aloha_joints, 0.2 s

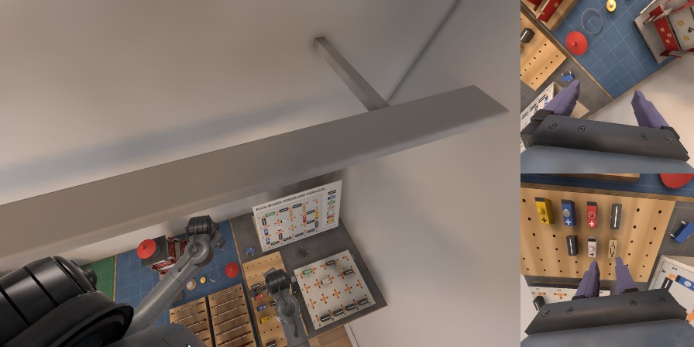R joints -7 9 -48 88 -3 -77 77, 240 -16 86, -1 0 -100, 42 91 0, 30. L joints -30 0 -3 118 43 -88 -40, 240 280 188, 0 0 -100, 0 100 0, 94. Torso joints 786. Base. Camera 216 35 1020, 42 26 -87, 54 -84 0
[-0.521, 0.005, -0.055, 2.067, 0.742, -1.541, -0.691, 1.00, -0.128, 0.160, -0.842, 1.542, -0.058, -1.342, 1.344, 0.32, 0.786, 0.000, 0.000, 0.000]

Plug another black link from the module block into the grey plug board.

[-0.521, 0.004, -0.054, 2.067, 0.742, -1.540, -0.692, 1.00, -0.121, 0.128, -0.997, 1.507, 0.126, -1.334, 1.496, 0.32, 0.786, 0.000, 0.000, 0.000]
